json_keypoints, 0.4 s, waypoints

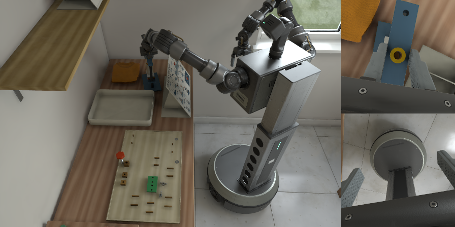R 378 -87 994, 0 0 -100, 0 -100 0, 110. L 682 444 1032, 48 -15 -86, -29 -96 0, 33. Base. Camera -714 983 2063, 61 -30 -73, -46 -89 -2
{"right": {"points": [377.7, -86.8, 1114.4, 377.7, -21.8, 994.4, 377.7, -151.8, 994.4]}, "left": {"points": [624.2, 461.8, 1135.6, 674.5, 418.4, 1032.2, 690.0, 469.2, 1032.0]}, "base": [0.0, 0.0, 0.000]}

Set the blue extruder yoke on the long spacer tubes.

{"right": {"points": [377.6, -86.7, 1114.4, 377.7, -21.8, 994.4, 377.6, -151.8, 994.4]}, "left": {"points": [624.4, 462.0, 1129.9, 675.7, 422.0, 1026.5, 689.2, 466.0, 1026.4]}, "base": [0.1, 0.0, 0.000]}
